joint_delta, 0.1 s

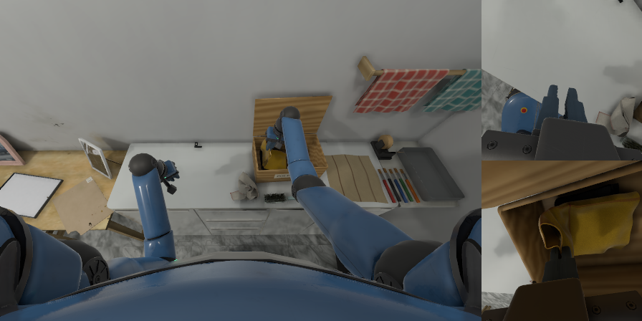R joints -2 35 61 14 -95 5, 641 -139 140, 1 25 -97, -2 -97 -25, 3. L joints 15 -2 122 9 -103 17, 455 284 184, 31 -7 -95, 45 -87 21, 13. Torso joints 767. Base. Head 0 58. Camera 99 0 882, 53 0 -85, 0 -100 0

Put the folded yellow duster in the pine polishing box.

R520493502515504496497 B500500500
